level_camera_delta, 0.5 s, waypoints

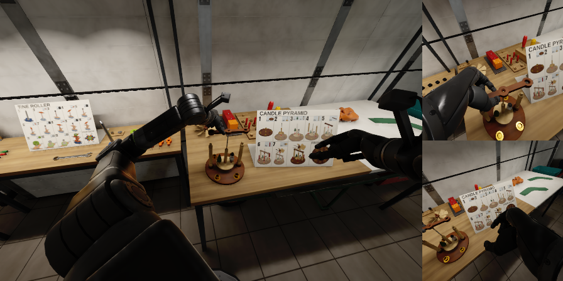R 290 269 280, -46 77 45, 70 0 71, 21, tips 15 21 124, 15 72 126, 6 44 75, -10 40 66, -21 39 59. L 45 348 491, 49 87 7, 4 6 -100, 5, tips 16 -31 124, 16 -58 126, 7 -45 63, -10 -43 56, -22 -41 51. Base. Head 44 39. Camera 603, -1 64 77, 100 1 0

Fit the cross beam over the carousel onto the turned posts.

R500500500500500500501t500500500i500500500m500500500r500500500l500500500 L499513500500500500495t500492498i501508498m500500500r500500500l500500500 B500500500
